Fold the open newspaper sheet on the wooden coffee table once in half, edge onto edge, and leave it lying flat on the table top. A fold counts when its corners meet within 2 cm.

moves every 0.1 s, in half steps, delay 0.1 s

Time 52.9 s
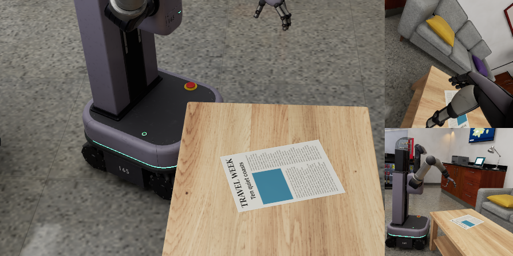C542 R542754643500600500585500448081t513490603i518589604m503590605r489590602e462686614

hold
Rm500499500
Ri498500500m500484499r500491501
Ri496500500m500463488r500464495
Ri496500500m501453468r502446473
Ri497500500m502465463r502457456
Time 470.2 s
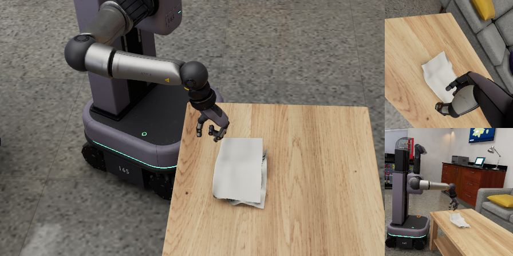C542 R495786556465594499593535491020t512517605i512561605m505537563r492534555e418734580

hold
hold
Ri500501500
Rt500493501i500509500m499501505r500500502
Rt500477499i500526496m498512522r499502515
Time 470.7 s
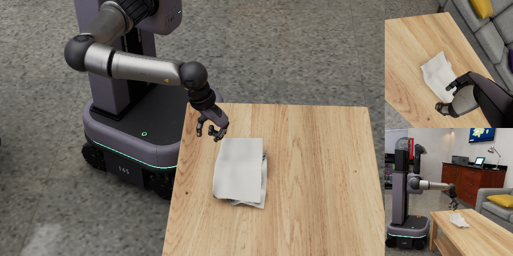C542 R495786556465594500593534490022t512516605i512564605m505537564r492534556e418734580

Rt500463492i501538490m497543534r498525538
Rt500461485i505538485m498561524r497556537
Rt498473486m500558507r499569517
Rt501487490m501534495
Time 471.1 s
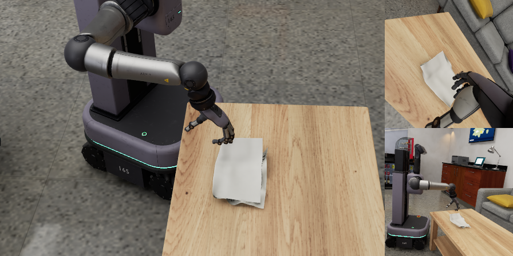C542 R495786556465594500593534490081t512474594i516607592m503593597r489582598e418734580

Rm501517494
Rt501498497r500512494
R500500502498502500500t500499499m500504498
R501500510496508498500r500505497
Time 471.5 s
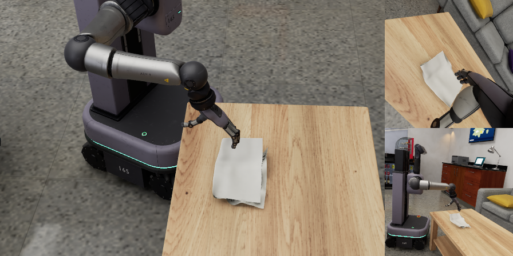C542 R495786556465594499593534490081t513469589i517610590m503610591r489609589e418734580

R505500518494516496500
R506498528490526491500
R510500537489534489500
R511502543487540487500
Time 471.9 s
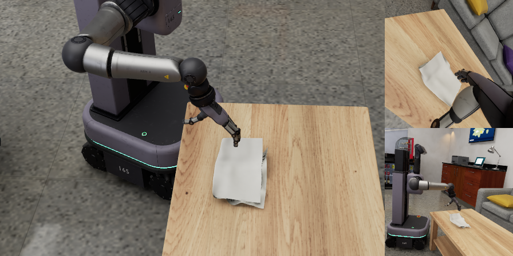C542 R496786561470595499592529474081t512469589i517610590m503610591r490611588e415735580

R511504545485542487500
R511504543485542487500
R511506543485544485500
R512508541485544485500
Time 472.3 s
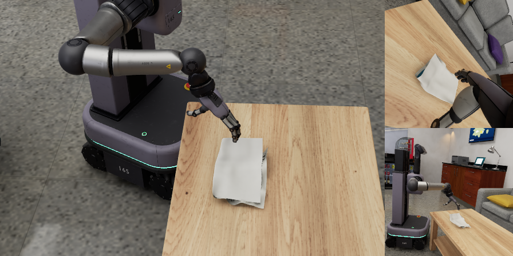C542 R498787567475597498586521454081t512469589i517610590m503610591r490611588e413737581

R512510539485544485500
R512512539485544487500
R512514537485544487500
R512514535485544485500
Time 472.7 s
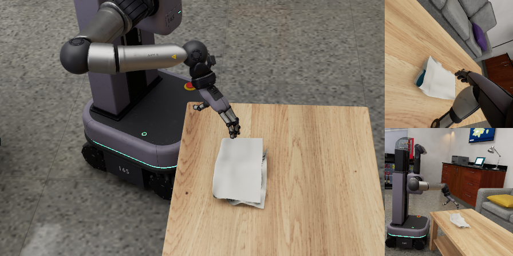C542 R500789573482598494573510432081t512469589i517610590m503610591r490611588e416735580

R510516535485544485500
R510518533485544485500e553474491
R510520531485542485500e563476492
R510522529485542485500e569476492
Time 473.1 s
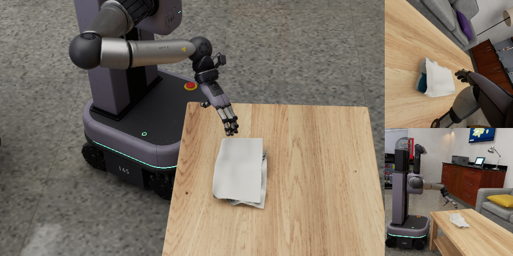C542 R502792578488599490554498416081t512469589i517610590m503610591r490611588e424731579

R508522529485544485500e578478495
R508524527485544487500
R508526527485544485500
R511528525485542485500
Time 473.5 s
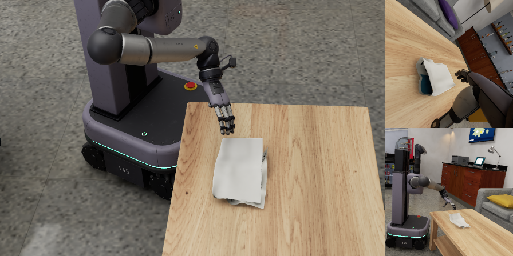C542 R503796582492598483532487406081t512469589i517610590m503610591r490611588e437727578

R509528523485542485500
R509528521485540487500
R507526518487536489500
R505522514490530491500
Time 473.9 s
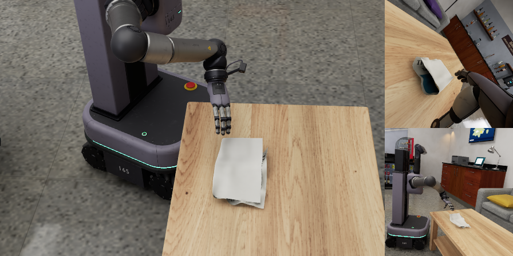C542 R505801585495597477508477403081t512469589i517610590m503610591r490611588e451728579

R503516510492522494500
hold
hold
hold
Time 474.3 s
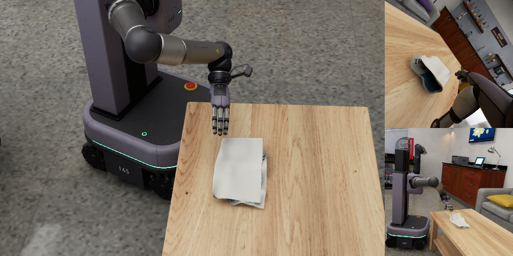C542 R505803586495596474498474403081t512469589i517610590m503610591r490611588e456729580

R500500502
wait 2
R504502504504502500500
R508504506510502499500
R517510513518504499500
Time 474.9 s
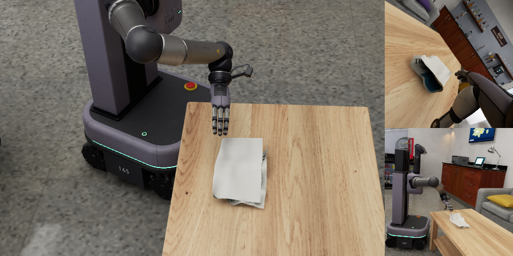C542 R506804587495597477497477403081t512469589i517610590m503610591r490611588e457729580

R523514519524506499500
R527516524528508500500
R527516522526508500500e506514498
R521518517520506499500
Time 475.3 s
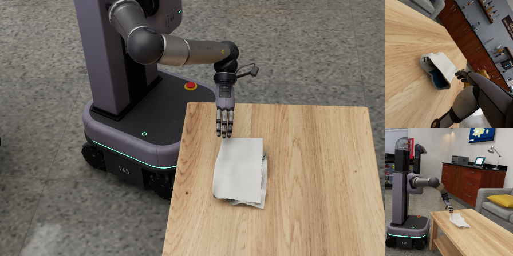C542 R509806590495599490494490401081t512469589i517610590m503610591r490611588e458731580

R515522509
R512522505
R514520503
R516516503
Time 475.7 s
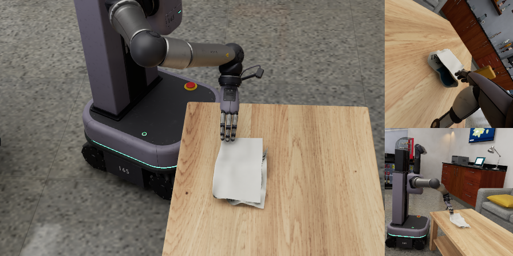C542 R512810591495600495492495400081t512469589i517610590m503610591r490611588e460733580

R518516501
R520514501
R522512501
R518508503
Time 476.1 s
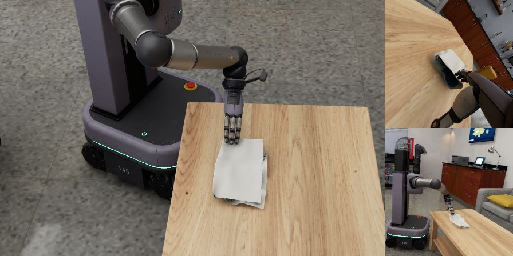C542 R515813591495600495492495400081t512469589i517610590m503610591r490611588e463734581

hold
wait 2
R500498500
R500492500
R498484500
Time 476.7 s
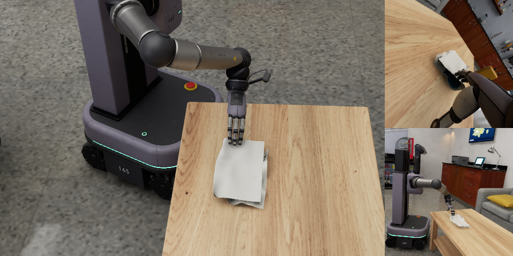C542 R516813592495600495492495400081t512469589i517610590m503610591r490611588e465734582

R494476502
R488472501
R478472501
R468476502
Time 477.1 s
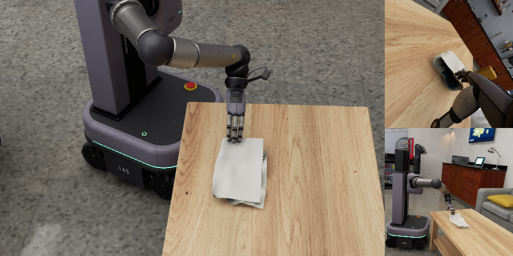C542 R515810591495600495492495400081t512469589i517610590m503610591r490611588e462732581

R462484502
R464490504e465502488
R472496502
R480500503
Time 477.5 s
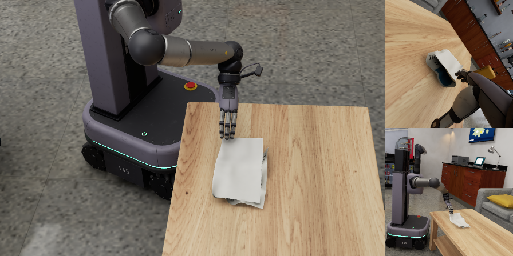C542 R509807592495600495492495400081t512469589i517610590m503610591r490611588e457732579

hold
hold
hold
hold
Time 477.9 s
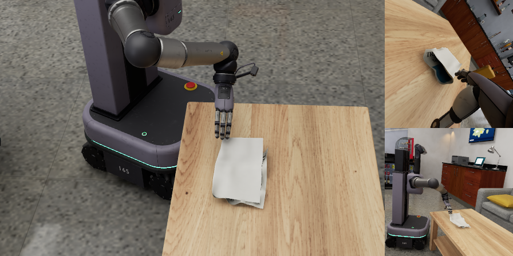C542 R507808592495600495492495400081t512469589i517610590m503610591r490611588e456732579

R500506500
R498512500
R498516502
R500518502
R502516502
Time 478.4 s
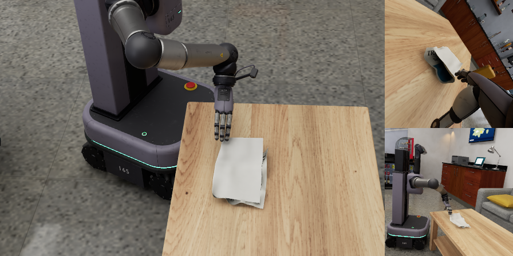C542 R507810592495600495492495400081t512469589i517610590m503610591r490611588e456733579

R504514500
R504512500
R504512500
R506512500
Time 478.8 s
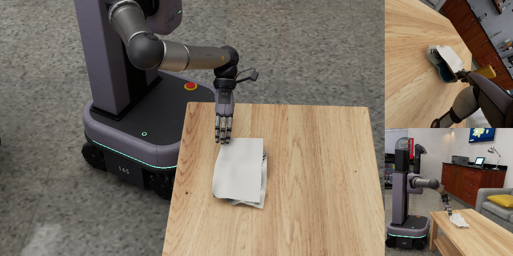C542 R508813592495600495492495400081t512469589i517610590m503610591r490611588e458734579

R506512498
R506508498
R504506500
hold
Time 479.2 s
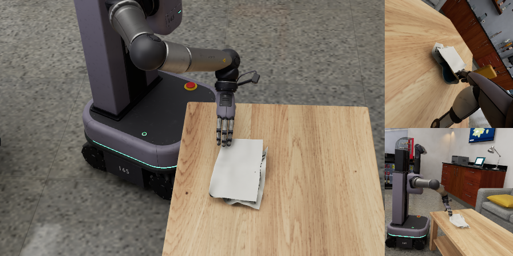C542 R509814591495600495492495400081t512469589i517610590m503610591r490611588e459735580

hold
hold
hold
R500486500
R500470498500498500500
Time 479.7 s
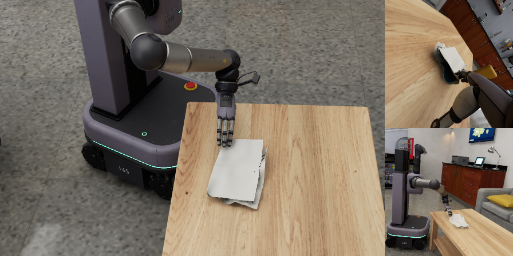C542 R509815591495600495492495400081t512469589i517610590m503610591r490611588e459735580

R502454492500494500500
R505444486498486500500
R505446480498474500500
R505452478498464500500e444486491
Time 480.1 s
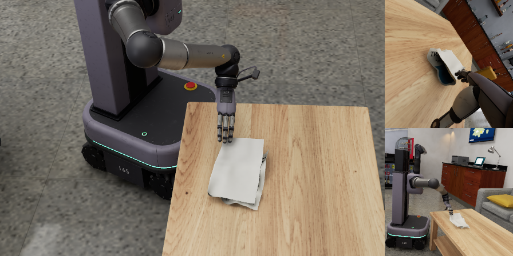C542 R509808590495600495497494400081t512469589i517610590m503610591r490611588e454730579

R505462476498458500500
R506468472498454500500
R508472470498452498500
R508476470498452498500
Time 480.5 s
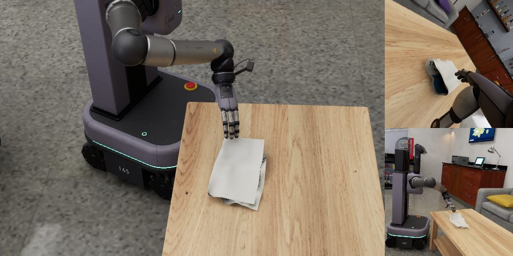C542 R510801585497600493520494402081t512469589i517610590m503610591r490611588e444729578

R508480470496452498500
R510484471496454500500
R510488473496456500500
R510492475498460500500
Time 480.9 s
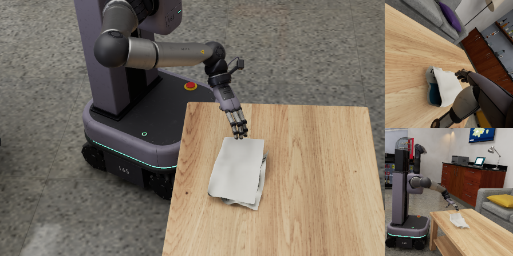C542 R512798580500600491546492411081t512469589i517610590m503610591r490611588e434730577

R507496480498468500500
R505498486498476500500
hold
R502498498500492500500
